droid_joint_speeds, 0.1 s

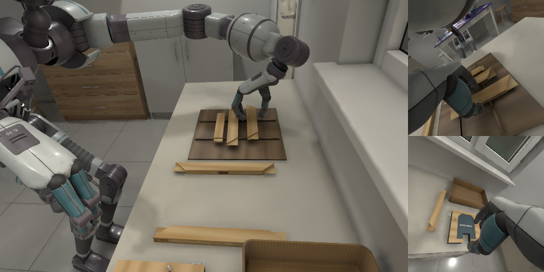R joints 89 94 -39 130 -108 76 -127, 586 -465 225, 0 0 -100, 97 -25 0, 54, tips 21 21 153, 30 95 155, 6 96 155. L joints 125 30 -96 67 120 -108 -129, 782 185 56, 0 0 -100, 98 19 0, 44, tips 21 -26 153, 29 -90 155, 5 -90 155. Torso joints 291. Camera 902 -680 548, -28 78 -55, 96 28 -9

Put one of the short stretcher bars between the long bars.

[0.00, 0.00, 0.00, 0.00, 0.00, 0.00, 0.00, 0.54, 0.000, 0.000, 0.000, 0.000, 0.000, 0.000, 0.000, 0.000, 0.000, -0.07, -0.02, 0.01, -0.03, -0.05, 0.04, -0.03, 0.63, 0.000, 0.000, 0.000, 0.000, 0.000, 0.000, 0.000, 0.000, 0.000, 0.000]
